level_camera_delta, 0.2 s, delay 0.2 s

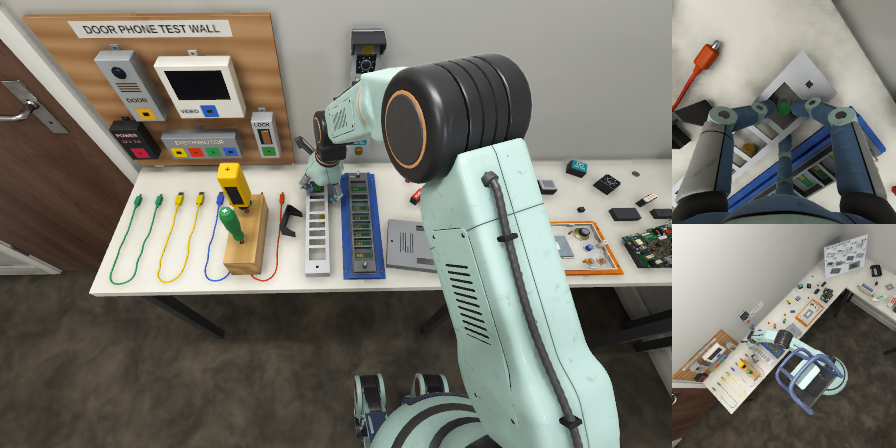R -45 654 515, -17 97 16, 94 11 31, 35, tips 0 -19 145, 16 9 145, -33 21 146. Base. Camera 682, 0 85 52, 100 0 0

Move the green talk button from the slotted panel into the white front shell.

R499503500498500498496t500500500i499500500m504496499
